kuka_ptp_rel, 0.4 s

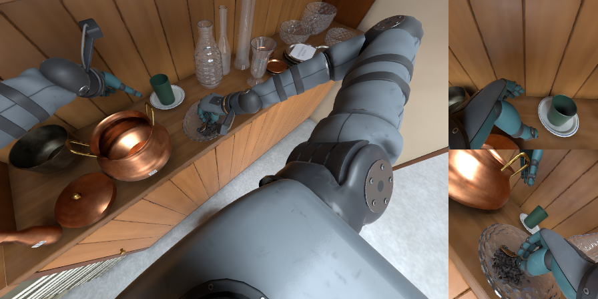R joints -53 107 21 128 9 -29 85, 431 -227 838, 26 4 -97, 91 34 26, 6, tips 15 36 124, 21 57 125, 4 57 124, -13 54 121, -27 56 110. L joints 97 15 -99 76 57 -54 109, 613 -53 955, 20 -52 -83, -93 -36 0, 85, tips 15 3 124, 21 -97 126, 4 -97 125, -12 -97 122, -27 -97 106. Torso joints 662. Camera 105 -43 1284, 37 -30 -88, -63 -77 0

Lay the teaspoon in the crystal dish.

R: PTP_REL {A1 23.01, A2 2.72, A3 -14.22, A4 3.13, A5 15.58, A6 2.39, A7 -8.35}
R: GRIP(22.6)
R: SET_thumb({thumb_x -0.1, thumb_y -4.6, thumb_z 0.1})
R: SET_index({index_x 0.0, index_y 5.2, index_z 0.1})
R: SET_middle({middle_x 0.0, middle_y 6.5, middle_z 1.0})
R: SET_ring({ring_x 0.0, ring_y 6.2, ring_z 0.0})
R: SET_little({little_x -0.1, little_y 6.7, little_z 0.0})
L: PTP_REL {A1 0.16, A2 0.01, A3 0.08, A4 -0.02, A5 0.22, A6 -0.10, A7 -0.16}
L: GRIP(85.6)
SET_torso({t1 -1.6})
